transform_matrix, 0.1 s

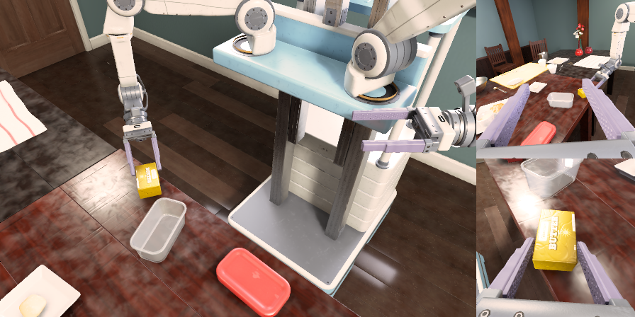R 668 -271 39, 45 68 -57, 83 -55 -1, 64. L 522 262 369, 59 -80 -7, -80 -59 -3, 80. Camera 1041 406 766, -55 -47 -69, -64 77 -1
right matrix: 0.323 0.832 0.451 0.668 0.474 -0.555 0.684 -0.271 0.819 -0.008 -0.574 0.039; gripper: 0.064
left matrix: 0.015 -0.805 0.594 0.522 -0.076 -0.593 -0.802 0.262 0.997 -0.033 -0.070 0.369; gripper: 0.080

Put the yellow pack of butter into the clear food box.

right matrix: 0.324 0.832 0.451 0.668 0.473 -0.555 0.684 -0.271 0.819 -0.008 -0.573 0.039; gripper: 0.058
left matrix: 0.015 -0.805 0.594 0.522 -0.076 -0.593 -0.802 0.262 0.997 -0.033 -0.070 0.370
